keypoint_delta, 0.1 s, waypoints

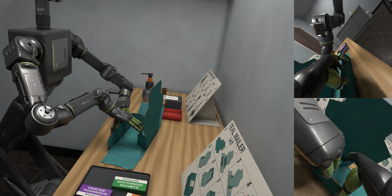R -53 533 1026, 17 99 1, 99 -17 0, 96, tips 15 -21 118, 21 115 119, 4 116 120, -13 118 115, -28 113 96. L -91 521 1097, 14 92 -38, 21 34 92, 6, tips 15 -32 124, 15 -62 125, 6 -44 74, -10 -41 66, -21 -40 60. Base. Camera 1394, 3 32 95, 100 -8 0

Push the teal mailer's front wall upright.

R505511497485495503487509501t500503502i500495502m500497502r500485506l500497503 L501499500499499496501503504t500500500i499500501m500500499r500500499l500500500 B500500501
